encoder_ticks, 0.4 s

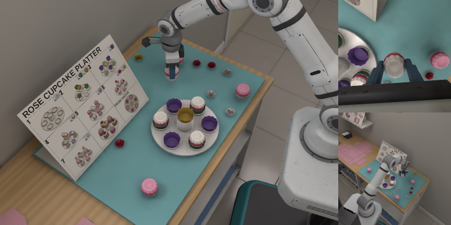R joints 14 41 92 -1 47 -37, 629 -144 120, 0 -1 -100, 41 -91 1, 47. Torso joints 580. Camera 325 736 1096, 20 -56 -80, -95 -32 -1
2207,2512,3095,2037,2585,1624,47,580

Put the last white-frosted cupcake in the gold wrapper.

2134,2399,3234,2039,2565,1695,47,580
